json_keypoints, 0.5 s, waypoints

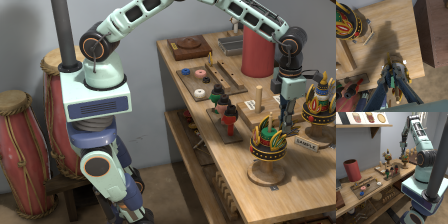R 531 -365 186, 1 0 -100, 0 -100 0, 7. Base. Camera -64 -1462 1045, 17 82 -55, 97 -23 -4
{"arm": {"points": [529.5, -364.8, 306.3, 531.2, -351.6, 186.3, 531.0, -378.8, 186.4]}, "base": [0.0, 0.0, 0.000]}

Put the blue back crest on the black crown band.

{"arm": {"points": [529.8, -364.8, 306.3, 531.2, -344.0, 186.3, 531.1, -386.5, 186.4]}, "base": [-0.1, 0.0, 0.000]}
